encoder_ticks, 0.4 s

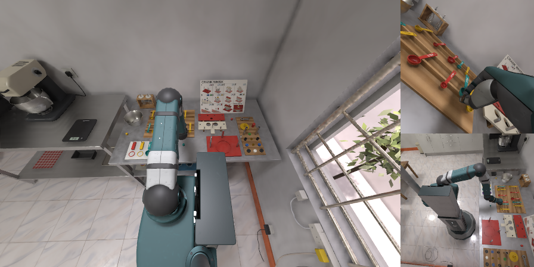R joints 90 63 108 -43 -1, 74 -575 66, -1 -26 -97, 1 -97 26, 0, tips 16 42 124, 17 53 125, 7 44 68. Torso joints 779. Base. Head -90 53. Camera -60 98 922, 0 -60 -80, -100 0 0
3073,2766,3275,1559,2037,0,16,42,124,17,53,125,7,44,68,779,0,0,2048,1023,2651

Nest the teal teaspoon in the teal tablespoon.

3088,2702,3460,1447,2039,0,18,53,120,18,42,121,7,44,68,779,0,0,2048,1023,2651
